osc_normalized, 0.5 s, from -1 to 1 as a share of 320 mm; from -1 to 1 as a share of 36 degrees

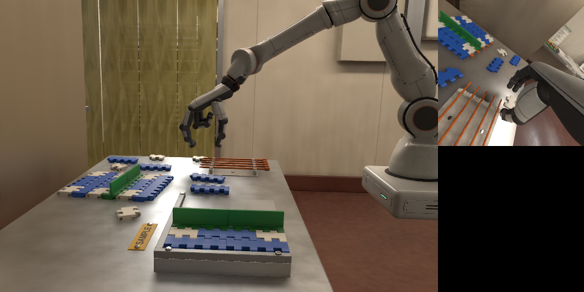R 706 -91 76, -2 1 -100, 100 -3 -2, 64, tips 21 24 177, 33 109 178, 9 109 178, -14 57 94, -30 55 85. Base. Camera 605 1213 315, 4 -98 -19, -100 -5 2

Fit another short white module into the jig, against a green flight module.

[0.046, -0.127, -0.074, -0.006, -0.008, -0.008, 0.06, 0.000, 0.000, 0.000, 0.000, 0.000, 0.000, 0.000, 0.000, 0.000, 0.000, 0.000, 0.000, 0.000, 0.000, 0.000, 0.000, 0.000, 0.000]
